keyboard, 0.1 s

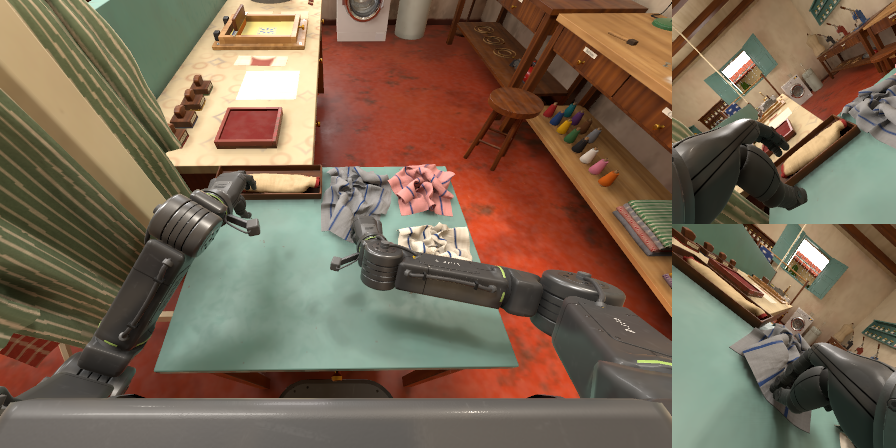R 50 557 360, -10 94 32, 0 -32 95, 0, tips 13 37 103, 20 40 105, 6 41 105, -9 36 47, -18 35 43. L -185 426 366, 5 93 37, 0 38 -93, 50, tips 13 -8 105, 20 -70 105, 5 -71 106, -8 -34 55, -18 -33 50. Base. Head 0 54. Camera 1369, 0 81 58, 100 0 0

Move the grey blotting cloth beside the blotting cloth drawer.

R> a3 s6
